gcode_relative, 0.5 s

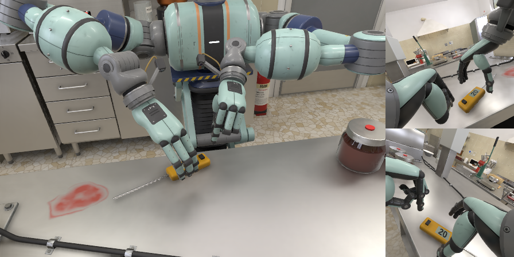R 520 -153 50, -6 18 -98, 88 47 3, 80, tips 15 -1 124, 21 94 126, 4 95 125, -12 95 122. L 482 -67 59, 32 -35 -88, -94 0 -34, 0, tips 21 -44 80, 17 -48 125, 6 -44 74, -10 -40 66. Camera 973 -162 433, -82 8 -57, 13 99 -5

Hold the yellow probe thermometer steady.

T1 G91 G1 X-2.5 Y5.0 Z-21.5 A0.0 B0.1 C0.5 S58.1
T1 M100 (thumb) 0.0 12.5 -0.3
T1 M100 (index) 0.0 -11.7 0.0
T1 M100 (middle) 0.1 -11.8 0.0
T1 M100 (ring) 0.1 -12.0 0.0
T2 G91 G1 X2.6 Y-9.0 Z-11.7 A0.2 B0.5 C0.5 S0.0
